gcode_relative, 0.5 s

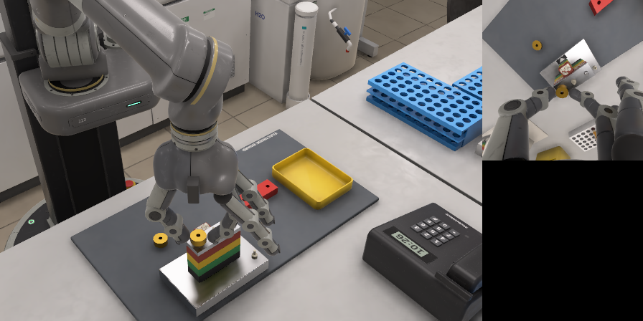R 708 -30 133, 0 0 -100, 53 85 0, 25, tips 0 -26 176, 30 104 172, 0 23 178, -30 108 170. Base. Camera 1232 -296 769, -64 41 -65, 53 85 2

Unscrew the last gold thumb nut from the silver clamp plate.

G91 G1 X0.0 Y0.0 Z0.0 A0.0 B-0.1 C-53.2 S30.9
M100 (thumb) 0.0 -1.1 0.1
M100 (index) 0.0 17.1 -12.5
M100 (middle) 0.0 1.4 0.0
M100 (ring) 0.0 14.9 -10.6
